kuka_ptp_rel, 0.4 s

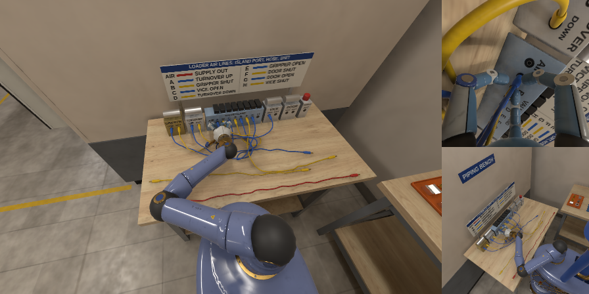R joints -64 105 -79 122 -3 -61 103, 662 12 57, 94 -1 -33, 33 -6 94, 25, tips 0 -20 133, 17 10 133, -18 10 132. Torso joints 543. Base. Head -12 52. Camera 14 136 710, 60 -13 -79, -21 -98 0

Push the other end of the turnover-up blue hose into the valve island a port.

PTP_REL {A1 0.10, A2 -1.40, A3 0.97, A4 0.42, A5 0.25, A6 -0.16, A7 -1.84}
GRIP(20.8)
SET_thumb({thumb_x 0.0, thumb_y 3.4, thumb_z -0.2})
SET_index({index_x -3.0, index_y -0.9, index_z -0.1})
SET_middle({middle_x 2.0, middle_y -1.3, middle_z 1.4})
